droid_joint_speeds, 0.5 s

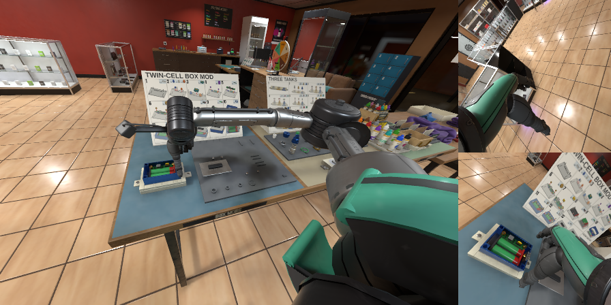R joints 103 59 -92 123 55 -87 85, 507 -200 73, 3 -2 -100, 94 -35 4, 71, tips 15 -12 123, 15 106 123, 6 43 74, -10 40 66, -22 39 59. L joints 110 67 -60 106 69 -112 57, 477 359 298, 0 0 -100, -85 -53 0, 96, tips 15 12 123, 21 -106 124, 4 -106 125, -13 -107 122, -28 -104 102. Torso joints 227. Base. Head -40 30. Camera 133 -59 393, 58 -56 -59, -64 -76 9

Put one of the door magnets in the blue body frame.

[0.00, 0.41, 0.05, 0.22, 0.07, 0.24, -0.38, 0.50, 0.000, 0.029, 0.001, 0.001, -0.040, -0.010, 0.000, 0.000, 0.000, 0.000, 0.000, 0.000, 0.000, 0.000, 0.000, 0.00, 0.00, 0.00, 0.00, 0.00, 0.00, 0.00, 0.00, 0.000, 0.000, 0.000, 0.000, 0.000, 0.000, 0.000, 0.000, 0.000, 0.000, 0.000, 0.000, 0.000, 0.000, 0.000, 0.000, 0.000, 0.000, 0.000, 0.00, 0.00]
